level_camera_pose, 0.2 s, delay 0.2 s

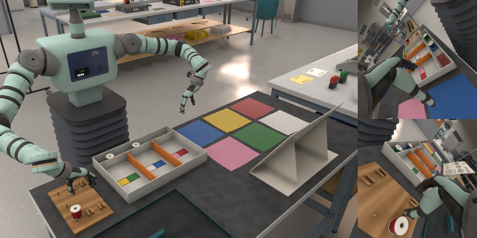R -350 755 816, 0 100 1, 76 -1 64, 54, tips 13 6 104, 18 73 105, 4 73 105. L 42 680 1300, 0 100 0, 60 0 80, 81, tips 13 10 103, 18 -89 104, 3 -90 105. Base. Camera 856, 0 50 87, 100 0 0
R413689454500600501576499564054t500500500i500500500m500500500 L510670575500600500560500580081t500500500i500500500m500500500 B500500500

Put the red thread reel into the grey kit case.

R408692443500600500577500564055
